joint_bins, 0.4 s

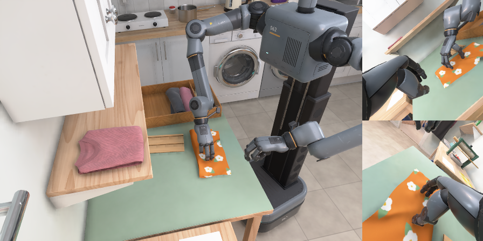R joints 76 40 -116 95 36 -8 46, 504 20 838, 1 1 -100, 35 94 1, 66, tips 17 5 124, 27 87 125, 6 87 124, -13 40 66. L joints 12 97 -61 123 -76 -20 149, 431 224 953, 37 -20 -91, -80 42 -42, 18, tips 17 -29 123, 25 -64 125, 6 -64 124, -13 -40 66. Torso joints 748. Base. Camera 956 689 1699, -34 -69 -64, -88 47 -5

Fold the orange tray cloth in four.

136 131 125 136 133 125 131 166 128 130 128 128 126 128 128 126 128 128 128 128 134 122 122 129 159 130 97 59 128 130 128 128 126 128 128 127 128 128 128 128 128 128 128 128
